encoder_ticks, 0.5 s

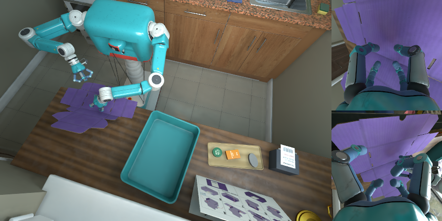R joints 65 69 -54 141 64 -65 44, 405 -145 96, 42 44 -79, 56 56 61, 64, tips 0 -58 117, 19 0 91, 0 19 91, -19 0 91. L joints 75 25 -55 77 87 -69 14, 527 -39 42, 1 -57 -82, -71 58 -40, 46, tips 0 30 124, 30 0 123, 0 -30 123, -30 0 123. Torso joints 304. Base. Camera 889 499 991, -41 -9 -91, -22 97 1
2785,2833,1435,3649,2772,1305,2546,64,0,-58,117,19,0,91,0,19,91,-19,0,91,2896,2336,1418,2924,3035,1268,2203,46,0,30,124,30,0,123,0,-30,123,-30,0,123,304,0,0,2048

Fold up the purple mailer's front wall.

2776,2572,1287,3623,2527,1115,2771,64,0,-58,116,19,0,91,0,19,91,-19,0,91,2871,2314,1414,2881,3039,1283,2167,46,0,30,124,30,0,123,0,-30,123,-30,0,123,303,0,0,2048
